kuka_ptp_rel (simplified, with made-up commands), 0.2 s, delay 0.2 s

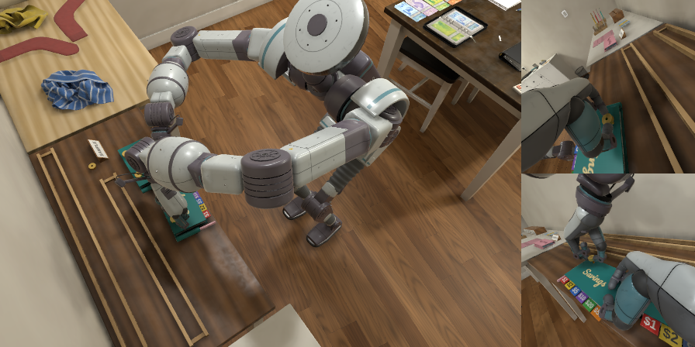R joints 78 63 -47 123 79 -47 46, 645 -118 22, -18 62 -77, 96 29 1, 5, tips 27 40 132, 27 76 134, 9 54 91. L joints 148 8 -121 90 108 -101 171, 718 -1 38, 0 1 -100, 17 -99 -1, 9, tips 24 -37 132, 26 -77 135, 9 -55 79. Torso joints 275. Camera 874 633 1218, -34 -43 -83, -80 60 1

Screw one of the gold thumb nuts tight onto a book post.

R: GRIP(7.3)
L: PTP_REL {A1 -0.06, A2 0.05, A3 0.01, A4 0.18, A5 -0.06, A6 0.05, A7 0.16}
L: GRIP(0.0)
